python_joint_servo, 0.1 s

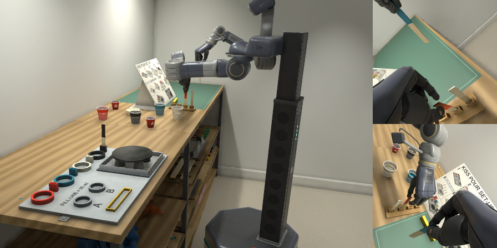R joints 63 92 -63 91 110 -80 -24, 486 -223 265, 3 5 -100, 56 83 6, 0, tips 15 41 125, 16 54 126, 6 44 69, -10 41 61, -21 40 55. L joints 12 85 -83 71 97 -61 -25, 514 -89 122, 0 0 -100, -17 99 0, 5, tips 15 -33 125, 16 -61 126, 7 -44 74, -10 -40 66, -21 -39 60. Torso joints 570. Base. Camera -474 1727 538, 45 -84 -29, -87 -48 4
right.servo_j([1.093, 1.603, -1.098, 1.593, 1.916, -1.395, -0.417])
right.gripper.move(0.000)
right.move_thumb(0.015, 0.041, 0.125)
right.move_index(0.016, 0.054, 0.126)
right.move_middle(0.006, 0.044, 0.069)
right.move_ring(-0.010, 0.041, 0.061)
right.move_little(-0.021, 0.040, 0.055)
left.servo_j([0.209, 1.484, -1.447, 1.245, 1.701, -1.064, -0.430])
left.gripper.move(0.005)
left.move_thumb(0.015, -0.033, 0.125)
left.move_index(0.016, -0.061, 0.126)
left.move_middle(0.007, -0.044, 0.074)
left.move_ring(-0.010, -0.040, 0.066)
left.move_little(-0.021, -0.039, 0.060)
torso.move(0.570)
base.move(0.000, 0.000, 0.000)

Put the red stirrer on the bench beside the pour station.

right.servo_j([1.094, 1.605, -1.097, 1.592, 1.917, -1.396, -0.416])
right.move_thumb(0.016, 0.047, 0.123)
right.move_index(0.017, 0.047, 0.124)
right.move_little(-0.021, 0.040, 0.056)
left.servo_j([0.209, 1.483, -1.456, 1.247, 1.703, -1.054, -0.430])
left.gripper.move(0.000)
left.move_thumb(0.015, -0.038, 0.125)
left.move_index(0.017, -0.054, 0.126)
left.move_middle(0.006, -0.044, 0.073)
